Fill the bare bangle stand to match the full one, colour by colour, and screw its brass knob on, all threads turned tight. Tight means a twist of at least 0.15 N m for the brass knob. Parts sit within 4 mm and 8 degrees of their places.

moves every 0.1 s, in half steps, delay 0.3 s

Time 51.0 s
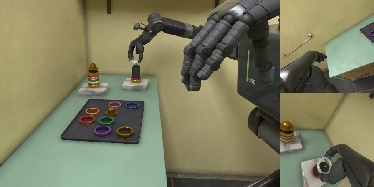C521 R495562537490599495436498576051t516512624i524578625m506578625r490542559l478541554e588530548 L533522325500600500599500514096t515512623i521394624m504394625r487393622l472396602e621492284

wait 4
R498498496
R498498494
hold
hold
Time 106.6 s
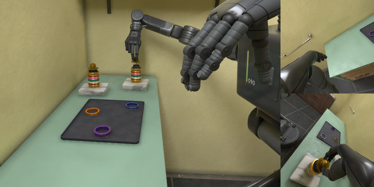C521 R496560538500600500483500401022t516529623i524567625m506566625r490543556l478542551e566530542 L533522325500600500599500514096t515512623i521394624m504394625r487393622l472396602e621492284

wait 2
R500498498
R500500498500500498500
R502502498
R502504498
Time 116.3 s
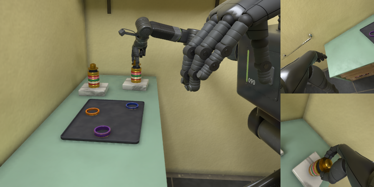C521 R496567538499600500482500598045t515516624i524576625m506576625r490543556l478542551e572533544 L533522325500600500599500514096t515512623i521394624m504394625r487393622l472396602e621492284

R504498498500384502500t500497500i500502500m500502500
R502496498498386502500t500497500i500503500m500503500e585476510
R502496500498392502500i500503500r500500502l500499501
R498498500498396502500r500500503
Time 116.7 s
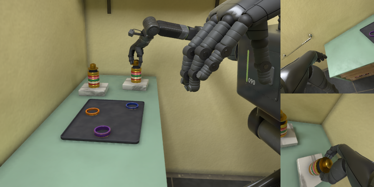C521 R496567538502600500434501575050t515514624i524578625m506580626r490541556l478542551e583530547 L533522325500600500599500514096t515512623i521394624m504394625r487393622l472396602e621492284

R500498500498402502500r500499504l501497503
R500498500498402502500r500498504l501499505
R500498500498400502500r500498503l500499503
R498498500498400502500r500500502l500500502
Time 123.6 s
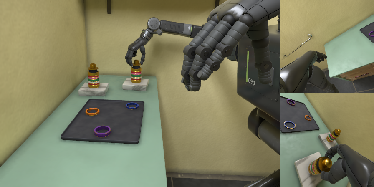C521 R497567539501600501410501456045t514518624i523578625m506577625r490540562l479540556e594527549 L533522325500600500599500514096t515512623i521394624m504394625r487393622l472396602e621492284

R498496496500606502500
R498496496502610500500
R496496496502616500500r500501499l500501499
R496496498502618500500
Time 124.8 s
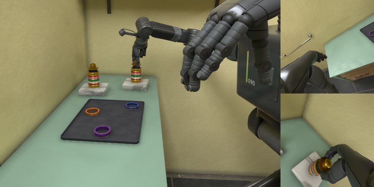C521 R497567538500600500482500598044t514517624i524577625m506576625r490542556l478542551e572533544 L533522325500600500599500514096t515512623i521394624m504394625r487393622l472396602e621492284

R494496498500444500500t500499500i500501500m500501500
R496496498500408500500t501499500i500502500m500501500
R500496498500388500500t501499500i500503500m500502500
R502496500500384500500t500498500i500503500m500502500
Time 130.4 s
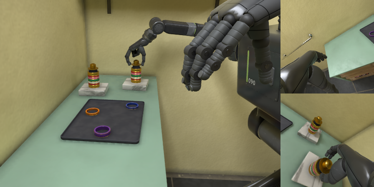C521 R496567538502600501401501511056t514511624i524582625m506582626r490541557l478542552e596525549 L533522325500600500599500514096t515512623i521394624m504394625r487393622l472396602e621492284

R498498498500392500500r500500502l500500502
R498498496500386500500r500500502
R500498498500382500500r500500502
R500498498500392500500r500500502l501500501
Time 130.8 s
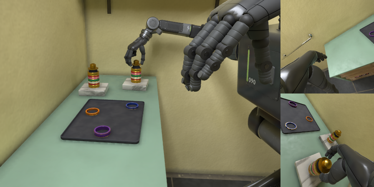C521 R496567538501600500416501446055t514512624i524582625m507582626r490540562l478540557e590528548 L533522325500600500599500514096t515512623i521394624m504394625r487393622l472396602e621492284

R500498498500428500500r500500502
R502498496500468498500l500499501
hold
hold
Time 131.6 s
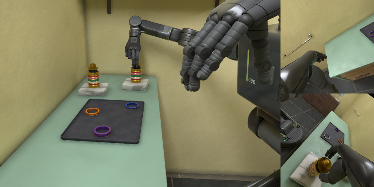C521 R496567538500600499491499400055t515512624i524582625m507582626r490540566l478539560e565533541 L533522325500600500599500514096t515512623i521394624m504394625r487393622l472396602e621492284

R504498500502592500500t501508499i500498500m500499499r500500498l501501498
R504498500502612502500t502513498i499496499m499497498r500500497
R504498498500616502500i499494499m499495499l501501497e611472522
R502498496500610502500t503513498i499490499m500491498r500500497
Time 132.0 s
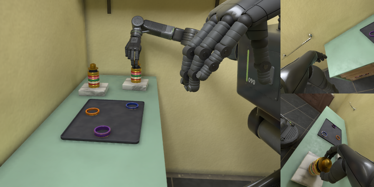C521 R496567538501600501473501404046t514516625i524577625m507577626r490540566l478539560e571533544 L533523325500600500599500514096t515512623i521394624m504394625r487393622l472396602e621492284

R500496496500602502500r500500497l500500498
R500496496500598504500l500500498
R500498498500596504500m500493499r500500497l500500498e528486500
R500498496500598502500
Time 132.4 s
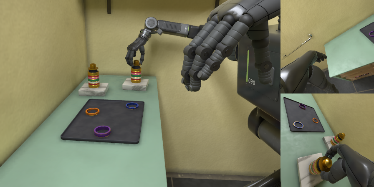C521 R497567538501600501414502449044t514518624i524578625m506577625r490540562l479540556e591528548 L533523325500600500599500514096t515512623i521394624m504394625r487393622l472396602e621492284

R500498496500602500500t503514498r500501497l500501498
R498498496502604502500
R498498498502608502500
R498498498502614502500r499501499l500501498
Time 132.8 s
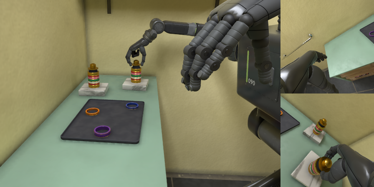C521 R497567538501600500401501513044t514518624i524577626m506577625r491540559l479540554e597525548 L533522325500600500599500514096t515512623i521394624m504394625r487393622l472396602e621492284

R498498498502618500500
R498498498502612500500e392542474
R498496498502574500500i499492499r500501499
hold
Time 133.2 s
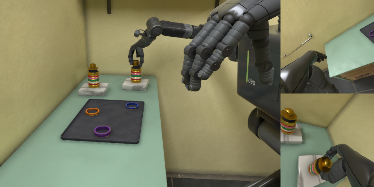C521 R497567538500600500435500576044t515517624i524577626m506576625r490541557l478541552e586529548 L533522325500600500599500514096t515512623i521394624m504394625r487393622l472396602e621492284

hold
hold
R498498500500494500500t502507499i499496499m500497499
R498496500500480500500t499500500i500499500m500500501
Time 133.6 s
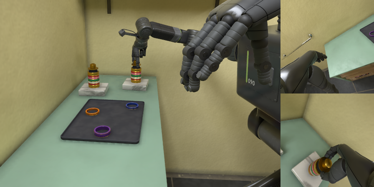C521 R497567538500600501482499598044t514517624i524577626m506576625r490542556l478542551e572534544 L533523325500600500599500514096t515512623i521394624m504394625r487393622l472396602e621492284

R498496500498444500500t500499500i500501500m500501500
R498498500498408498500t500499500i500502500m500502500
R502498498500388500500t500499500i500503500m500502499
R502498498500386500500t500498500i500503500m500503500
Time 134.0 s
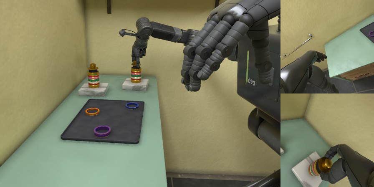C521 R496567538500600500477500597046t514516624i524577625m506576626r490543556l478542551e573534545 L533522325500600500599500514096t515512623i521394624m504394625r487393622l472396602e621492284

R502496500500390502500t500497500i500503500m500504500r500499504l500499503
R500498500498394502500
R500498500498400502500t501499500r500497504l501498506
R500498500498404502500r500499505
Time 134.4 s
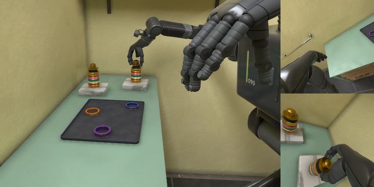C521 R496567538501600500420501560051t514514624i524580626m506579625r490543556l478542551e590527548 L533522325500600500599500514096t515512623i521394624m504394625r487393622l472396602e621492284

R500498500498406502500l500500503
R498498500500402500500r500501503l500500502
R498498498500400500500r500500502
R498498498500394500500r500500502
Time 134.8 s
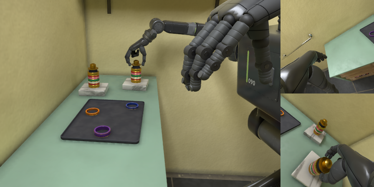C521 R496567538501600500400501495056t515511624i524582626m506582625r490540562l479540557e597524548 L533522325500600500599500514096t515512623i521394624m504394625r487393622l472396602e621492284

R500498498498388500500l500500501
R500498498500382500500r500500501e384532473
R500498498500388500500
R500496498500424500500
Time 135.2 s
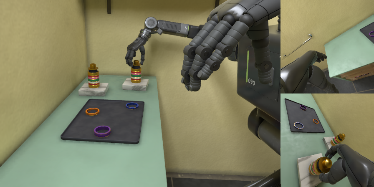C521 R496567538501600500426501433056t515511624i524582626m506582625r490540565l479540559e587529548 L533522325500600500599500514096t515512623i521394624m504394625r487393622l472396602e621492284

R500498496500466498500
hold
hold
hold
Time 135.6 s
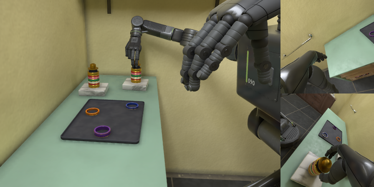C521 R496567538499600499487499401056t515511624i524582626m506582625r490540566l478540559e567534542 L533523325500600500599500514096t515512623i521394624m504394625r487393622l472396602e621492284

hold
R502500500502510500500t500502500i500498500m500498500
R504500500502526500500t500508500i500492500m500492500
R504500500502560500500t500502500i500499500m500499500
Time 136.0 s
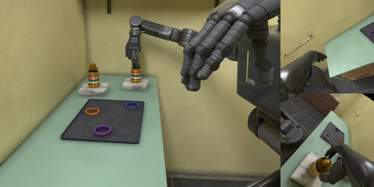C521 R496567538500600499491499400056t515511624i524582626m506582625r490540566l478540559e565534541 L533522325500600500599500514096t515512623i521394624m504394625r487393622l472396602e621492284

R502498498502592500500t500507499i500497499m500497499r500500499l501500499
R504498498502610502500t501511498i499496499m500496498r500500497l501500498
R502496498500614502500t501514498i499493499m500493498l501500497
R502496498500610504500r500500497
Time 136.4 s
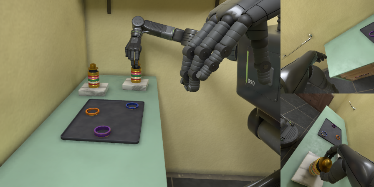C521 R496567538501600501472501404048t515515624i524578626m506578626r490540566l478540559e572533544 L533523325500600500599500514096t515512623i521394624m504394625r487393622l472396602e621492284

R500496498500604504500t501513498i499491499m500491498r500500497l500500498e568476505
R500496498500596504500r500500497l500500498
R500496498500594502500r500500497l500500498
R500496500500594502500i499493499m500492499r500500497l500501498
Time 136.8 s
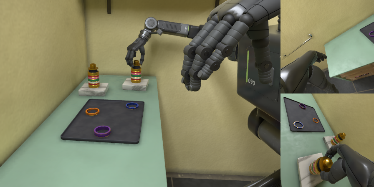C521 R497568538502600501419502442045t515518624i524578625m506578625r490540563l479540557e592527548 L533522325500600500599500514096t515512623i521394624m504394625r487393622l472396602e621492284

R500496500500600502500
R500496500502604502500i499492499r500501498l500501498
R500496500502610502500
R500496500502614502500
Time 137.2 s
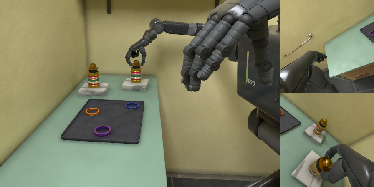C521 R497568538501600501400501504045t514518624i524577625m506578625r490540560l479540554e597524548 L533522325500600500599500514096t515512623i521394624m504394625r487393622l472396602e621492284

R500496500500616502500r499501499l500501499
R500498500500610500500e394544474
R500496500502576500500
R502496500502534498500i499494499r500501499
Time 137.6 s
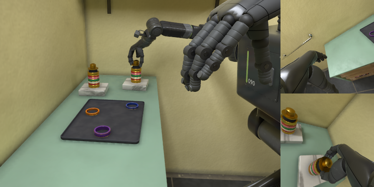C521 R497568538500600501435500576045t515517624i524577625m506577625r490541557l478541552e586529548 L533522325500600500599500514096t515512623i521394624m504394625r487393622l472396602e621492284

hold
R502496500
hold
R502496500500496500500t500508499i500497500m500497499
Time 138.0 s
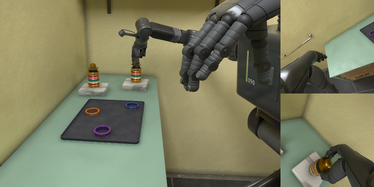C521 R496568538500600501483499598045t514517624i524576625m506577625r490542556l478542551e572535544 L533523325500600500599500514096t515512623i521394624m504394625r487393622l472396602e621492284

R502494498500488500500t500501500i500499500m500499500
R502494498500466500500t500499500i500501500m500501500
R500496500498428500500t500499500i500502500m500502500
R502496500498398500500t499498500i500502500m500502500
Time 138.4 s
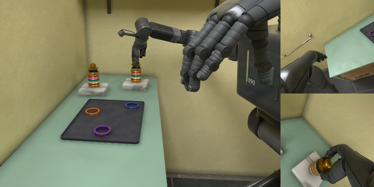C521 R496568538500600501482500598045t515517624i524577625m506577625r490542556l478542551e572535544 L533523325500600500599500514096t515512623i521394624m504394625r487393622l472396602e621492284

R504496500500384500500t499498500i500503500m500503500
R502498498500386502500t499497500m500503500e593464511
R500498496498392502500t500498500i500502500r500499502l500499501
R498498498498398502500r500497503l501498505
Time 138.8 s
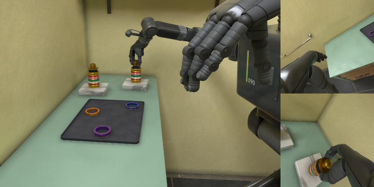C521 R496567538501600500443500582050t515514624i524579625m506579626r490542556l478542551e583530547 L533523325500600500599500514096t515512623i521394624m504394625r487393622l472396602e621492284

R500498498498404502500r500499506l500499503
R500498500498406502500r500499504l501498503
R498496500498406502500r500500503l501498503
R498498500500400500500r500500502
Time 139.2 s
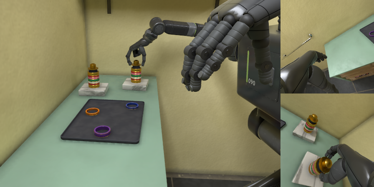C521 R497567538501600501403501522055t515512624i524581625m506582626r490541558l478541553e597525548 L533522325500600500599500514096t515512623i521394624m504394625r487393622l472396602e621492284

R498500498500398500500r500500502l500500502
R498498498500390500500r500500502
R498498498500386500500r500500502l500500501
R500498498500384500500r500500502l500500501
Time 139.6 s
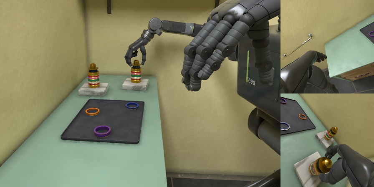C521 R497567538501600500409501458055t515512624i524581625m506582626r490540563l479538557e594526548 L533522325500600500599500514096t515512623i521394624m504394625r487393622l472396602e621492284

R500498496500398500500l500500501
R500498496500436498500e428508473
R502498498502476498500
hold
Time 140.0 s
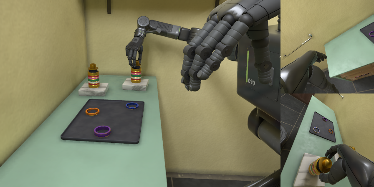C521 R496567538500600500463500407055t515511624i524581625m506582626r490540565l478539559e575533545 L533522325500600500599500514096t515512623i521394624m504394625r487393622l472396602e621492284

hold
hold
hold
R498500498500510500500t500504500i500496500m500496500
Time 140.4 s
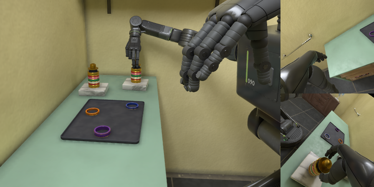C521 R496567538500600500491500400055t515511624i524581625m506582626r490540566l478539559e566534542 L533523325500600500599500514096t515512623i521394624m504394625r487393622l472396602e621492284

R498500498500524500500t500510500i500495500m500495500
R500498498500558500500t500505500i500495500m500495500
R502498498500592500500t500499500i500495500m500494500
R502496498500612500500i499500500m500494500
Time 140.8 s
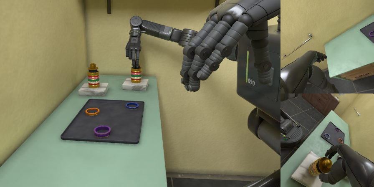C521 R496567538500600500489500401054t515512624i524581625m506581626r490540566l478539559e566534542 L533522325500600500599500514096t515512623i521394624m504394625r487393622l472396602e621492284

R502496498500616502500t501506500i499498500m500498499
R502496498500608502500t501512499i499496499m500496498r500500498l501501498
R502498498500602502500t502516498i500493499m500493498r500500497
R500498498500596502500t502514498m500492498r500500497l501501497e546478501
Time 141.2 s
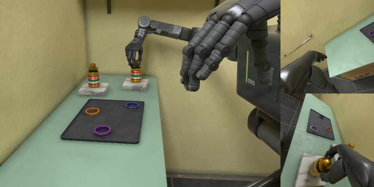C521 R496568538501600501439501421048t514513624i524576626m506576626r490540566l478539559e582531547 L533522325500600500599500514096t515512623i521394624m504394625r487393622l472396602e621492284

R500498498502594502500t502514498i499492499m499490498r500500497
R500496498502594502500r500500497l500500498
R500498498502596500500r500500497l500500498
R500498498500600500500i499492499r500500497l500500498
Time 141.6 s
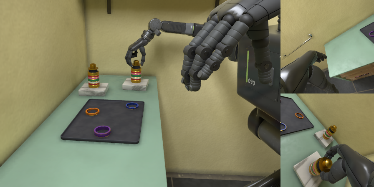C521 R496568538501600500402501480045t514516624i524576625m507577626r490540563l479540557e596525548 L533522325500600500599500514096t515512623i521394624m504394625r487393622l472396602e621492284

R500498498500608500500
R500498498502612500500r500501497l500501498
R500498498502616500500
R500496498502614500500e392550474
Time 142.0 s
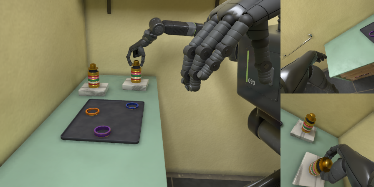C521 R496568538501600500410501544045t514517624i524576625m506577626r490540560l479540554e594525548 L533522325500600500599500514096t515512623i521394624m504394625r487393622l472396602e621492284

R502496498502580500500t501514498r500501499l500501499
R502496496502540498500
hold
Rr499501499l500500499
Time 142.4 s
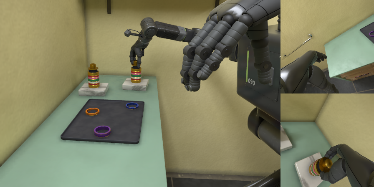C521 R496568538500600499466501594045t515516624i524576625m506576626r490541557l478541552e577534546 L533522325500600500599500514096t515512623i521394624m504394625r487393622l472396602e621492284

hold
R500496496502496500500t500508499i500495499m500494498r500501500
R500496496502490500500t500501500i500499500m500499500r501500501l500500501
R502496496500470500500t500499500i500501500m500501500r501499501
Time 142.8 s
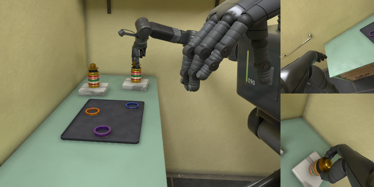C521 R496568538500600500482500598045t515517624i524576625m506576626r490542556l478542551e572535544 L533522325500600500599500514096t515512623i521394624m504394625r487393622l472396602e621492284

R502496498500432498500t500498500i500501500m500501500r500499500
R502496498500400498500t500498500i500502500m500501500
R502496498500386500500t500497500i500502500m500502500
R502496498498386502500t500497500i500504500m500504500r500499502l501499502
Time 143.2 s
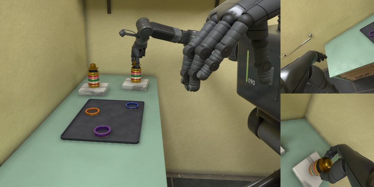C521 R496568538500600500474500597047t515516624i524577626m506578626r491542557l478542551e574534545 L533522325500600500599500514096t515512623i521394624m504394625r487393622l472396602e621492284

R502496500498394502500m501503499r500499504l501498503e572472505
R500498502498400500500i500502500l501497504
R498496500498402502500r500500506l501498503
R498498502500406502500l501499503
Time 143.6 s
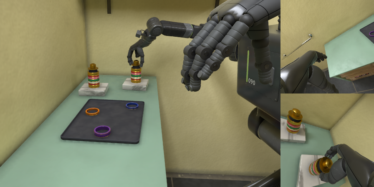C521 R496567537501600501422501563052t515513625i524579626m506580626r490541557l478542552e592526548 L533522325500600500599500514096t515512623i521394624m504394625r487393622l472396602e621492284

R498498500500406502500l500500502
R498498500498402500500r499500502
R500498500498398500500l500500501
R498498500500392500500r500500501l500500501
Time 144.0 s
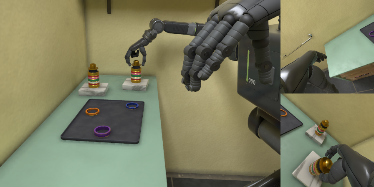C521 R497567538501600501400501492056t515511624i524582626m507582625r491540564l479538557e597524549 L533522325500600500599500514096t515512623i521394624m504394625r487393622l472396602e621492284

R500498498500388500500l500500501
R500498496500382500500
R500498496500394500500
R500498496500432498500
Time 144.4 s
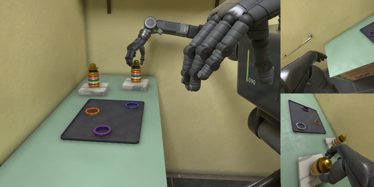C521 R497567538501600500422501437056t515511624i524582626m507582625r490540565l479538558e586529548 L533522325500600500599500514096t515512623i521394624m504394625r487393622l472396602e621492284

hold
Rm500499500
hold
Ri500499500
